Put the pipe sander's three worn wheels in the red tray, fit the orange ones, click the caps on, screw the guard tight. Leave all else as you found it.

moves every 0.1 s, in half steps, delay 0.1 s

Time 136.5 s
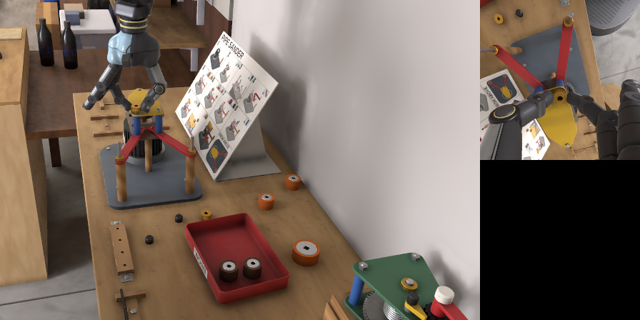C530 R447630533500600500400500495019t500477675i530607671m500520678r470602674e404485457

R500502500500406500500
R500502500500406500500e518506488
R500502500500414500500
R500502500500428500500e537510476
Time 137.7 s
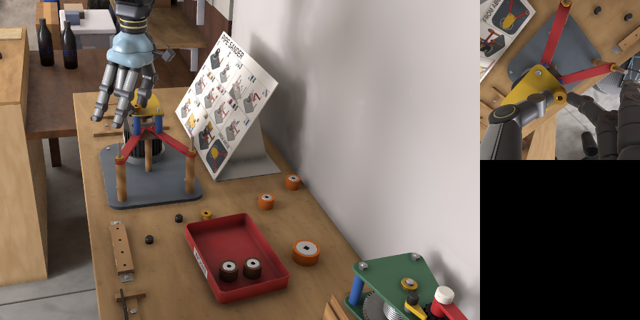C530 R447630533500600500457500410020t500477675i530607671m500520678r470601674e415488449

hold
Rt500499500i500501500
R500502500500504500500t500499500i500500501m500501500
R500500500500524500500t500496500i500502499m500505500r500504498e502500499
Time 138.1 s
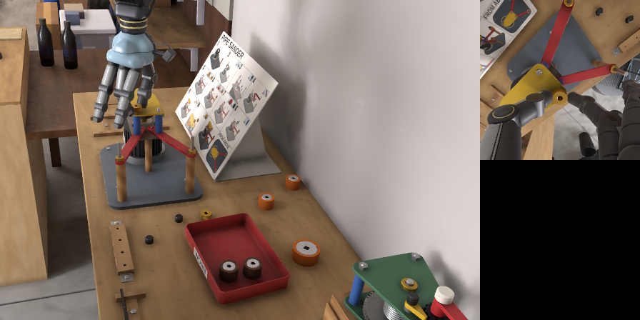C530 R447630533500600500459500409024t500475675i530607671m500522678r470602674e417488448

R500500500500548500500t500495500i500502499
R500500500500574500500t500496500i500503498r500504497
R498500501500590500500t500499500i500508494r500508494
R500498500500596500500i500506495r500515489
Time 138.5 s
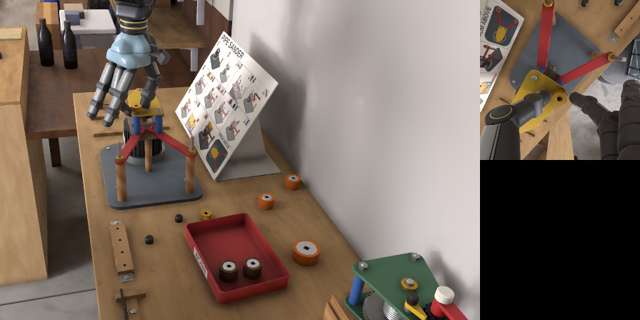C530 R447630533500600500433500426032t500471676i530609670m500527678r470604673e416488449

R502498499500596500500i500506496r500515490
R502500499499596498500i500512490r500511492
R500500500499596498500r500511491
R500500500500594500500r500508493
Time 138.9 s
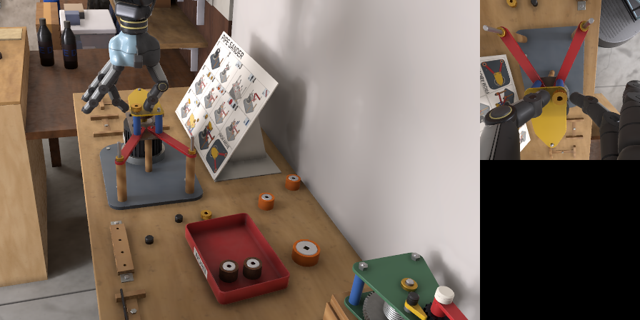C530 R447630533500600500401500487033t500471676i530613667m500527678r470616664e410486453

R501498497500594500500t500499500i500508493
R500500500500596500500i500505496r500503497
R498500501500596500500i500505496r500504496
R500500500499594498500
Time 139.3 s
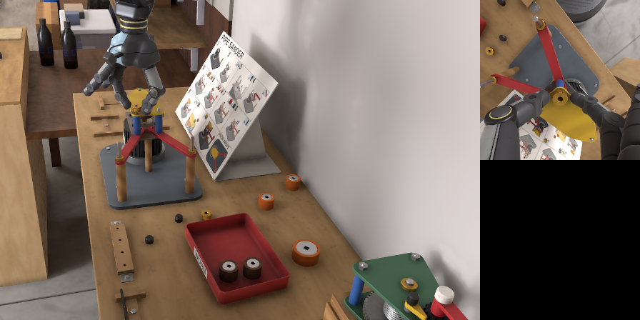C530 R447630533500600500415500553033t500471676i530622659m500527678r470621660e405485456

R502498499499594498500
R500498500500594500500
R500500500500594500500
R500500500500596500500
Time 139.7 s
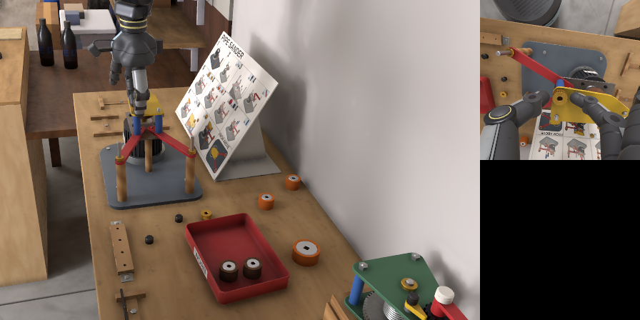C530 R447630533500600500468500595034t500470676i530623658m500527678r470622660e401485459

R500500500500596500500
R499500498500594500500
R499500498500594500500
R500500500499594498500
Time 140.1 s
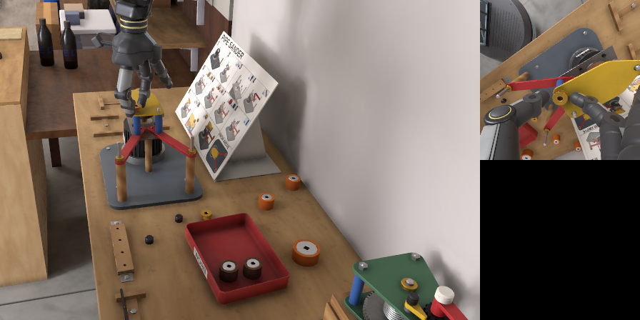C530 R447630533500600500535500593034t500470676i530623659m500527678r470622660e397485462

R500498500499594498500
R500500500500594500500
R500500500502596499500
R500500500502596499500
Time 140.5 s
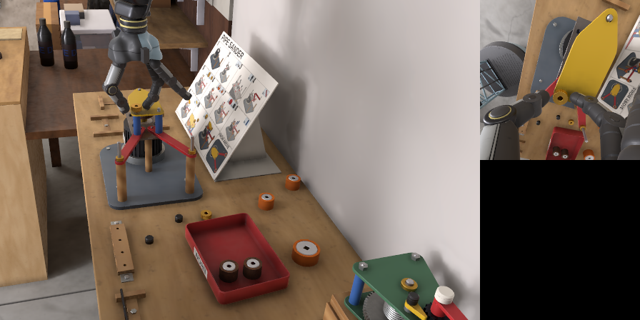C530 R447630533500600500587500550034t500470676i530623659m500527678r470622660e392485466

R500498500500594500500
R502498499500594500500
R502500499499594498500
R500500500499594498500
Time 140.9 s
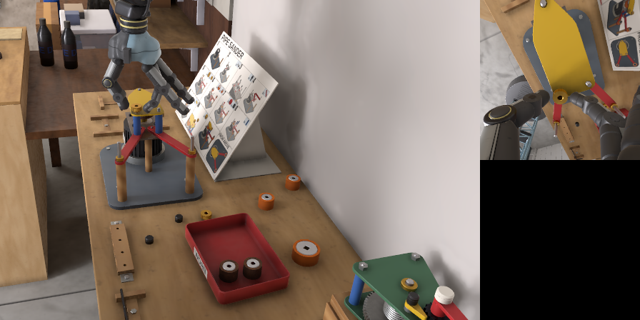C530 R447630533500600500599501483034t500470676i530623659m500527678r470622660e388485469

R498500501500596500500
R500500500500596500500
R500500500500594500500
R500500500499594498500
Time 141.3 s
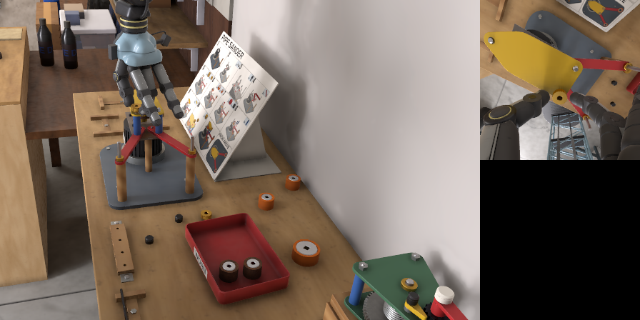C530 R447630533500600500565500424034t500470676i530623659m500527678r470622660e384486472

R500500500499594498500
R500500500502596499500
R500498500502598499500
R502498499500598500500
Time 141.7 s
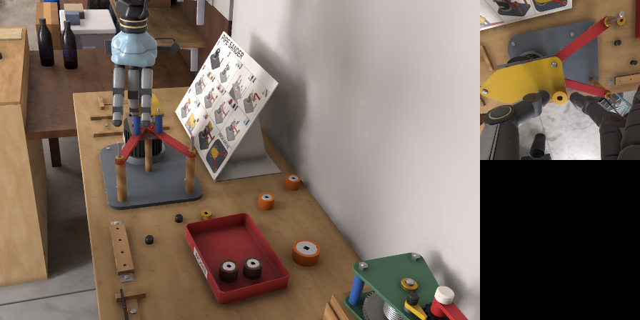C530 R447630533500600500502500400034t500470676i530623659m500527678r470622660e378487476

R500500500500598500500
R500500500499598498500
R500500500499578498500
R500500500500552500500e473514525
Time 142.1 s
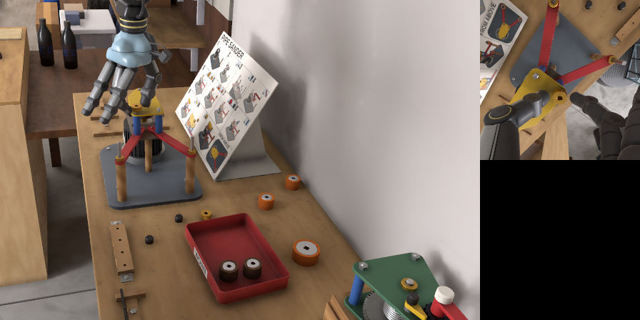C530 R447630533500600500436500423034t500470676i530623659m500527678r470622660e372489481

R502500499500536500500e463520534
R500500500500526500500e456524542
R498500501500514500500
hold
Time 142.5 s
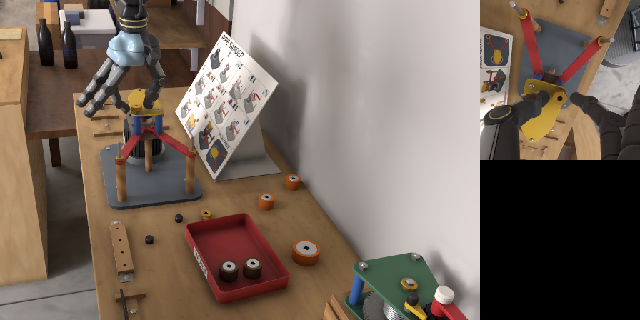C530 R447630533500600500416500446034t500470676i530623659m500527678r470622660e365493488

hold
hold
hold
hold
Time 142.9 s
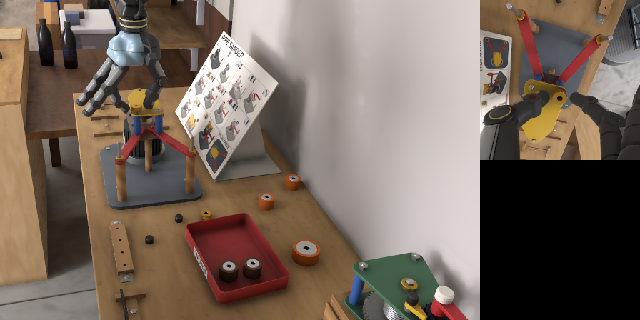C530 R447630533500600500415500448034t500470676i530623659m500527678r470622660e364494489

R498500501
hold
hold
hold
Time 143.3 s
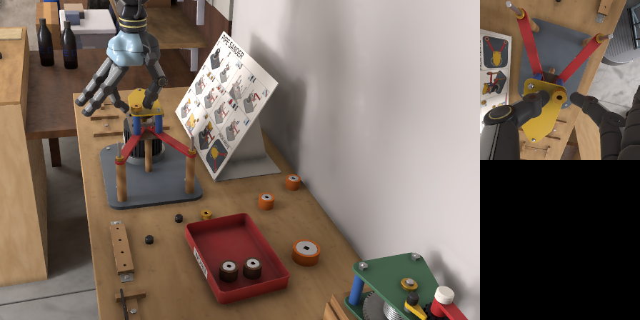C530 R447630533500600500415500448034t500470676i530623659m500527678r470622660e364494489

R502500499500496500500t500501500m500499500r500503497e493506507
R500502500500492500500t500504500m500495500e491508511
hold
Rt500504500m500495500
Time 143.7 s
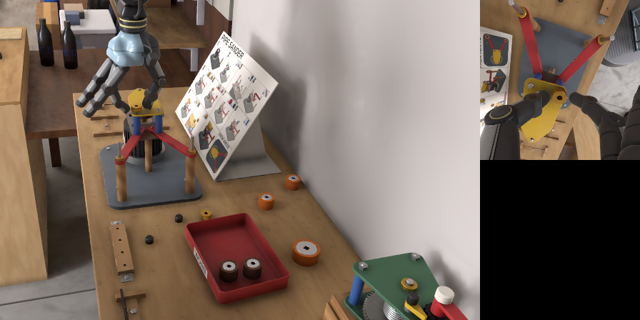C530 R447630533500600500416500445030t500472676i530623659m500525678r470621660e363495490

Rt500504500m500495500
R500500500500496500500t500504500m500495500
R500500500500476500500t500501500m500499499e498502501
R500500500500452500500t500507497i500499500m500488495r500502498
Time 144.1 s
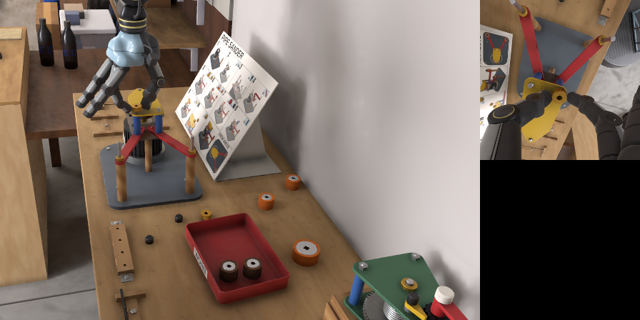C530 R447630533500600500418500443023t500475676i530623659m500521679r470621661e363495490

R500500500500426500500t500515494i500496503m500476489r500498501
R502498499500408500500t500520492i500493506m500469486r500495504
R502498499500402500500i500493505r500493505
R503498501500402500500i500495504r500495504
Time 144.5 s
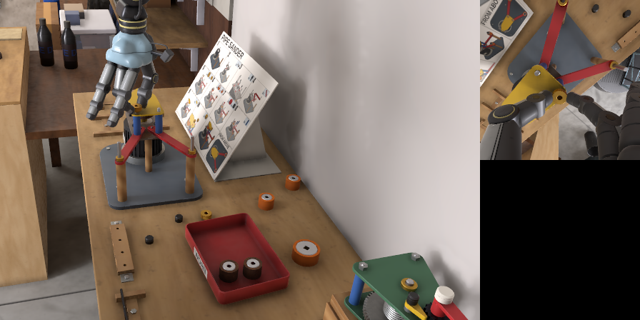C530 R447630533500600500461500408020t500477675i530615665m500520677r470614666e366492487

R503498501500402500500i500495503r500497502
R503498501500402500500i500494504
R501498502500402500500r500499500
R501500502500402500500i500494504r500501499
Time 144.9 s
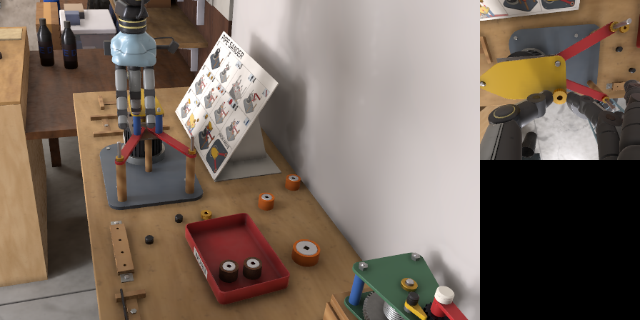C530 R447630533500600500530500405020t500477675i530608670m500520677r470607671e373489481

R501500502501402502500
R501500502501402502500
R499500503500402500500
R499500503500402500500i500500499
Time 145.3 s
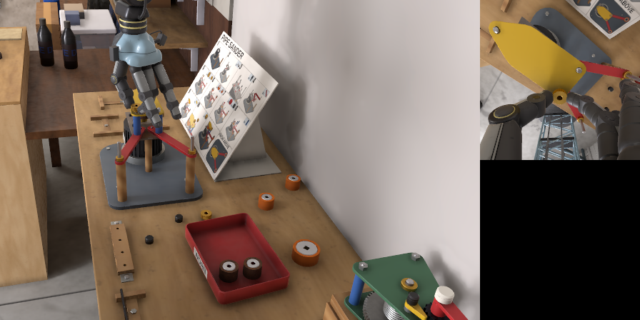C530 R447630533500600500585500447019t500477675i530604673m500520677r470603673e380487475

R499500503500404500500
R499500503499404503500i500499500m500469486
R498500504499406503500i500495502
R498500504501406502500
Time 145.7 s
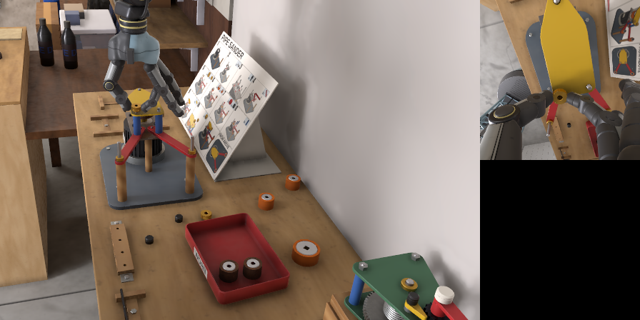C530 R447630533500600500599500514019t500477675i530603673m500520677r470603673e385486471

R497500502500406500500i500494503
R497500502500406500500i500495502
R497500502498406501500
R497500502499406503500
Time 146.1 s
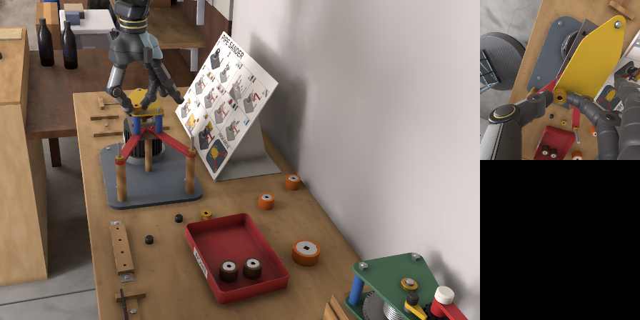C530 R448630533501600500568499573019t500477675i530596676m500520677r470603673e389485468

R497500502499406503500
R496500501501406502500
R496502501500406500500e513500491
R496502501498406501500
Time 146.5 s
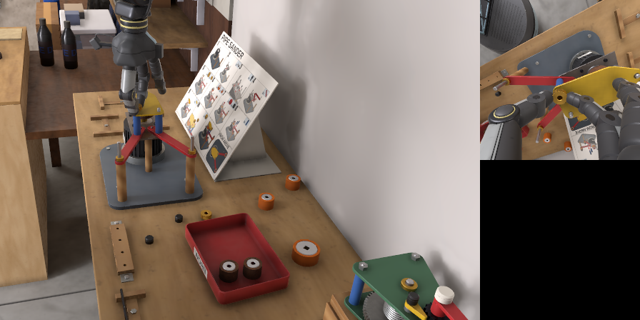C530 R448630533500600501507499600019t500477675i530594676m500520677r470603673e394485464

R496500501498404501500
R497502499498406501500
R496502498498406501500
R496502498498406501500
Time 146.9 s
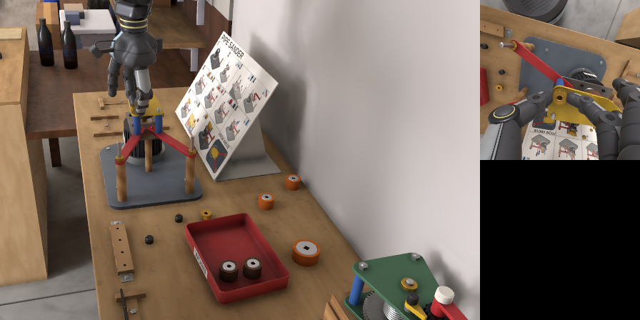C530 R448630533501600500443500582019t500477675i530594676m500519677r470603673e397485462

R496502498498406501500
R497502499500406500500
R499502498501406502500
R499502498499406503500
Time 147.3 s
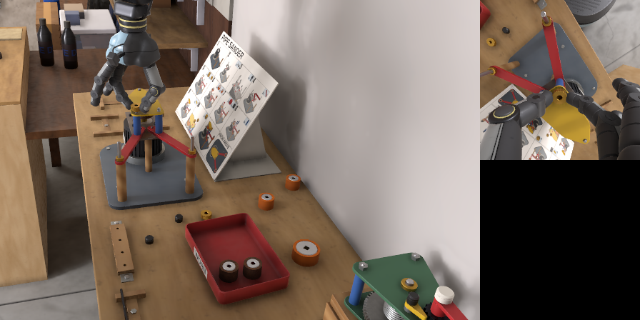C530 R447630533501600500404501527019t500477675i530594676m500519677r470603673e401485459

R499500498498406501500
R499500498500406500500
R499500498500406500500
R502498499500406500500
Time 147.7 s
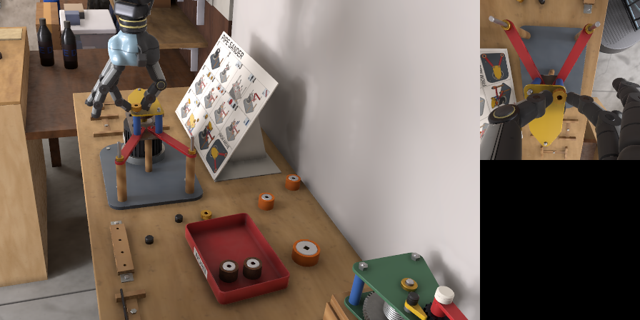C530 R447630533500600500408500460019t500477675i530594676m500519677r470603673e406486455

R500498500500410500500
R500498500501424502500e529506478
R500498500501442502500e538508475
R502498499500466500500
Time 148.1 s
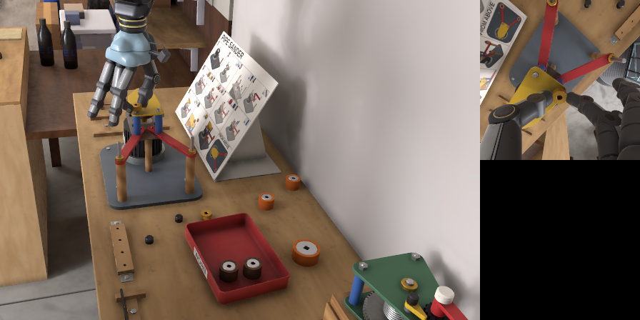C530 R447629533500600500447500415019t500477675i530594676m500519677r470603673e411487452

hold
hold
R501500502t500514495i500499501m500478491r500504497
Rt500508497i500498501m500486495r500503498
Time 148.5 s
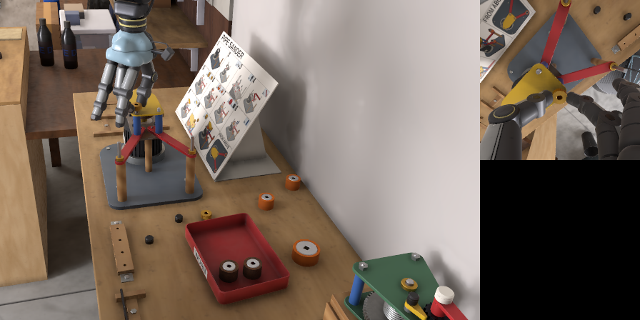C530 R447629533500600500455500410019t500477675i530594676m500519677r470603673e414487450

Ri500499501m500487496r500504497
R500492500500502500500t500510497m500483494e503500491
R502478499500504500500t500508498m500486495e506498479
R516462492500514500500t500506498m500487495e507496467
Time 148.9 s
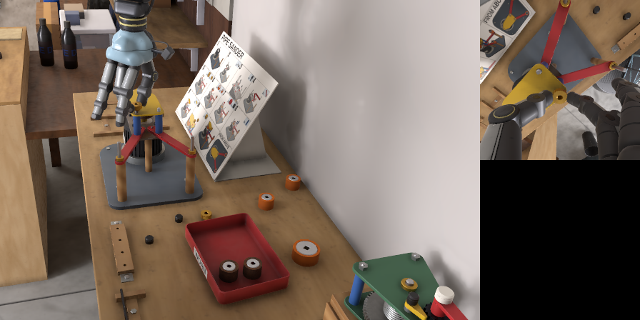C530 R447628533500600500455500411020t500477675i530593677m500520678r470601674e415487449

R537452480500530500500i500500499m500488496e507494460
R568454465500550500500t500508497i500501499m500487495r500507496
R596468453501566502500t500509497m500484494
R611488443501580502500t500511496m500482493
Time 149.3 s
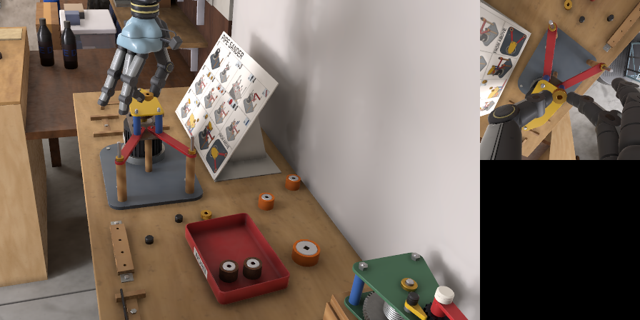C530 R457619528500600500433500426021t500476675i530593677m500520678r470603674e415486442

R619504440500590500500t500513496m500479492
R616514440499596498500t500514495m500477491
R613520442499600498500t500516494m500475489
R613528442499602498500
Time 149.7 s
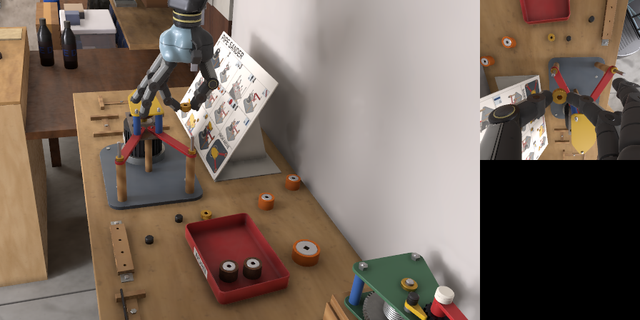C530 R481620516500600501402500482020t500477675i530594676m500519678r470607671e419488440

R613536442499606498500
R609544444499608498500
R606550446499608498500
R604560447499608498500
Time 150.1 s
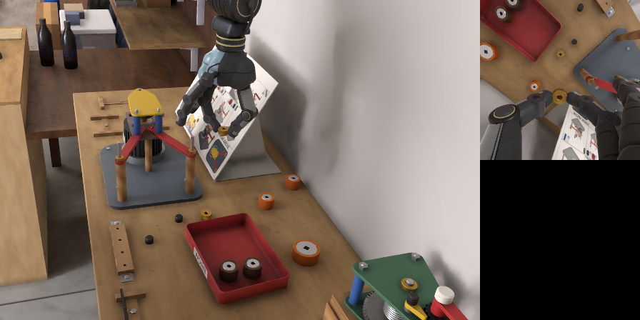C530 R504628504499600500417499556020t500477675i530594676m500519678r470607671e429494443

R601568450499606498500
R593576452499602498500
R585586455498598497500
R575598462499594496500
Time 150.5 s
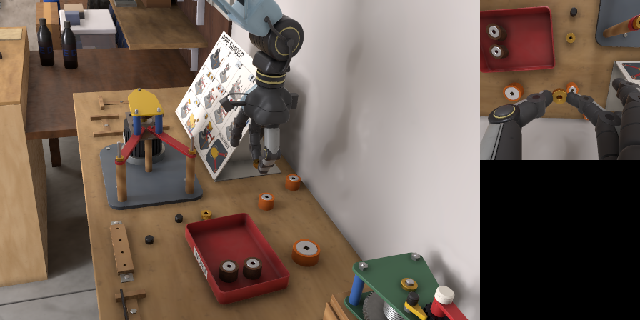C530 R525642494499600500478499598020t500477675i530594676m500519678r470607671e441504449

R564608470499586496500
R545608477501574497500
R527602487501560497500
R514582493501542497500
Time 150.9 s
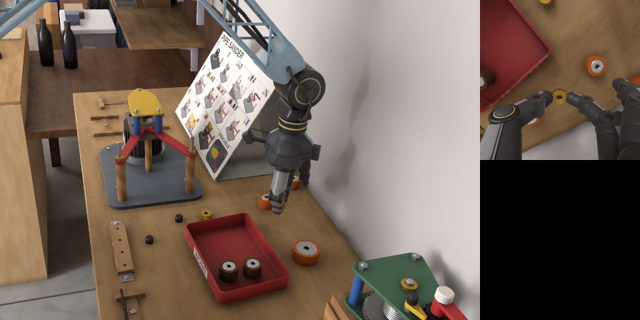C530 R537664488499600500536500593020t500477675i530594676m500519678r470607671e453519457

R503556498501524497500
R500534500501510497500
R497522502
R499514503500500500500t500513495m500479491
